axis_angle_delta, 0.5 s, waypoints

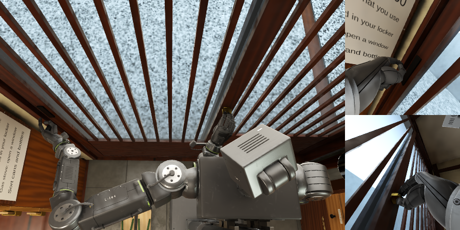R 340 10 1001, 94 -33 -8, 0 -21 98, 9, tips 11 28 104, 17 48 105, 4 51 106, -11 53 103, -23 46 92. L 326 698 943, 93 5 -37, 5 -100 -2, 0, tips 28 -65 79, 24 -92 102, 5 -33 54, -8 -32 49, -18 -31 46. Camera -33 212 1982, 35 0 -94, 1 -100 0

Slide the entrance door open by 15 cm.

right position: -7.6 -1.7 -1.7; rotation: -1.00 0.00 0.00 13.7; gripper: 2.6; thumb: 0.2 -0.8 0.1; index: 0.1 1.0 0.0; middle: 0.0 0.8 0.0; ring: 0.0 0.7 -0.1; little: 0.0 1.5 0.0
left position: 3.7 1.0 0.1; rotation: -0.82 -0.36 0.43 0.3; thumb: 0.0 -0.1 0.0; index: -0.1 0.0 -0.1; middle: 0.0 0.0 0.0; ring: 0.0 0.0 0.0; little: 0.0 0.0 0.0
